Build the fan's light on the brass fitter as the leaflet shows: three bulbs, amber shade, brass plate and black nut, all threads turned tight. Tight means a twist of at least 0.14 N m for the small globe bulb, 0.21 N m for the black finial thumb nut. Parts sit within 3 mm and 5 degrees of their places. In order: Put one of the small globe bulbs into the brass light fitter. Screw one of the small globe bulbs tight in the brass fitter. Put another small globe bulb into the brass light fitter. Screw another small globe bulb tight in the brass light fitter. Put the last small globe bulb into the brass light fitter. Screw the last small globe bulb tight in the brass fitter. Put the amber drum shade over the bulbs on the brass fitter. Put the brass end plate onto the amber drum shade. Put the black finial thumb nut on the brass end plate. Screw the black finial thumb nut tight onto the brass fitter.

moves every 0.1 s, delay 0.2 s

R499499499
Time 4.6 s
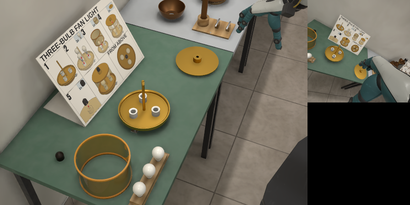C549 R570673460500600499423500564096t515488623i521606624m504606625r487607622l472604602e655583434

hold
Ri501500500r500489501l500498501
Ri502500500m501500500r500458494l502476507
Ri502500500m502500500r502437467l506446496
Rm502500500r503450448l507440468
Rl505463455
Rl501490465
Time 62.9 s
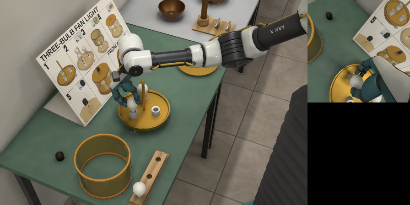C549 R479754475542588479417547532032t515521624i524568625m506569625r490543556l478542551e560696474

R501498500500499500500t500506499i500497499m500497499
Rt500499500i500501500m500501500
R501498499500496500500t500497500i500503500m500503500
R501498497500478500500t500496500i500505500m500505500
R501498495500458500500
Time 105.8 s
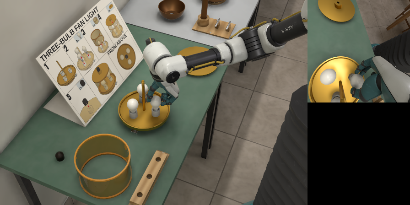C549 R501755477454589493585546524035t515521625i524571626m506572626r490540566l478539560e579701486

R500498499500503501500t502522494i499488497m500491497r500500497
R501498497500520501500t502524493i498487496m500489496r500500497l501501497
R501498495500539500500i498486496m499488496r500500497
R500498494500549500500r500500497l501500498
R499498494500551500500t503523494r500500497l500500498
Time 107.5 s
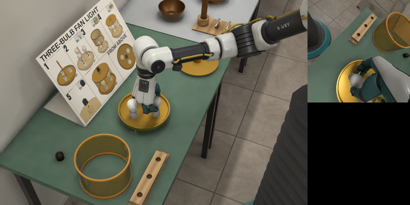C549 R499755475523588542467547418032t516522624i525570625m506570625r490542556l478542551e572698485

Rt500512498i499493499m500495499
Rt500501500i500500501m500499500
Rt500498500i500502500m500502500
R500498500500496500500t500497500i500504500m500504500
R502498499500479500500t500496500i500504499m500505500
R505499499500461500500m500503500
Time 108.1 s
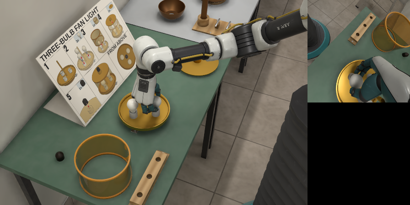C549 R499755475523588542467547418037t517520625i525572626m506571625r490542556l478542551e572698485

R507499499500451500500t499498500i500503500r500499502l500499501
R507498499500449500500t499500500i499502500r500497503
R506498500500450500500i499501500r500499506l501498505
R505499502500449500500t499501500r500499504l501499504
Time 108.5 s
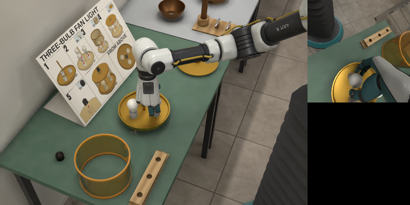C549 R499755475497588547516547413044t517517625i525576626m506575625r490541557l478541551e572699484

R505499503500449499500r500500503
R504499503500449499500r500500502l500500503
R503498503500450500500m500501500r500500502
R503498503500450500500r500500502l500500503
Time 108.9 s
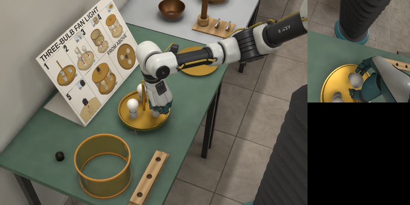C549 R500755476466588532571547447043t516517625i524576625m506575625r490540562l479540556e574701483

R502498504500450500500r500500502
R501499504501453500500r500500502
R500499502501470500500
R500498500500489500500
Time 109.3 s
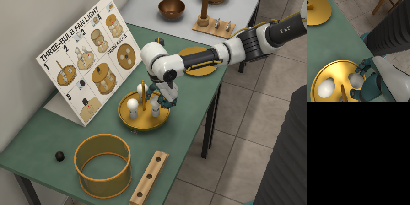C549 R500755477453588501588547508044t515517625i524576625m506576625r490540565l478539559e578701486

R500498499500498500500
hold
hold
Rt500506499i499494500m500495500
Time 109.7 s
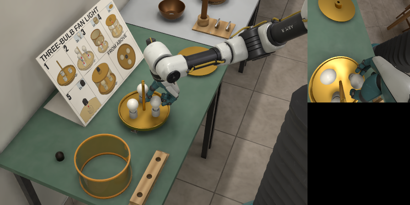C549 R500755477454588492585547524044t515517625i524576625m506576625r490540566l478540559e579701486

hold
Rt500505500i500494500m500495500
Rt500499500m500501500
Rt500507499i500496499m500496499r500500499
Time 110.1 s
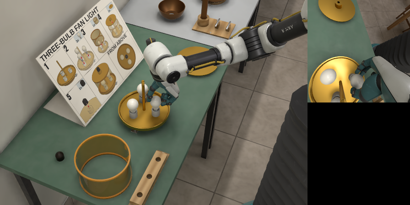C549 R501755477454588493585547524036t515521625i524571626m506573626r490540566l478540559e579701486

R500498499500503500500t501517496i499493498m500492497r500500497l501500498
R500499497500520500500t501520495i498491498m500490497
R500499495500540500500t501515497i499493499m500493498r500500497l501500497
R500498494500550500500t502515497i499492499m500491498r500500497
R499499494500550500500t502516497i499491498l500500498
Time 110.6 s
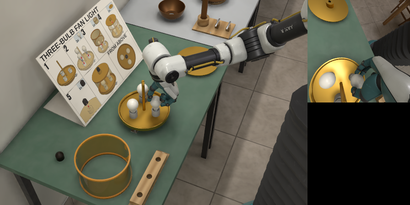C549 R500755477454588506588547499033t515523624i524570625m506572625r490540563l479540557e577702485

R497499494500550501500t502516496r500500497l500500498
R496499495500551501500t502517496l500500498
R495499496500551501500t502519495i498490497m500489497r500501497l500501498
R495499497500551500500t501521494i498488497l500501498
